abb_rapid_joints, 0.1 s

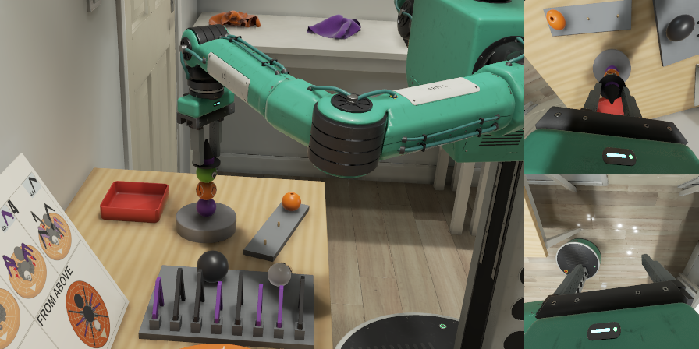R joints 15 106 7 108 -67 106 -160, 401 -528 1154, 0 0 -100, 0 -100 0, 110. L joints 89 27 -83 92 89 -96 -159, 611 89 963, 0 0 -100, 69 72 0, 38. Torso joints 580. Base. Camera 692 1273 1493, -14 -89 -43, -99 14 4
T_ROB_R: MoveAbsJ [15.3,106.4,7.2,108.4,-66.9,105.7,-159.6], vmax, fine, tool0;
T_ROB_R: g_MoveTo 110.0;
T_ROB_L: MoveAbsJ [88.6,27.3,-83.3,92.4,89.1,-95.9,-158.9], vmax, fine, tool0;
T_ROB_L: g_MoveTo 38.2;
Set_torso [580.1];
Set_base [0.0,0.0,0.0];

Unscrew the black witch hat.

T_ROB_L: MoveAbsJ [88.7,27.3,-83.3,92.4,89.2,-96.0,-158.9], vmax, fine, tool0;
T_ROB_L: g_MoveTo 20.2;
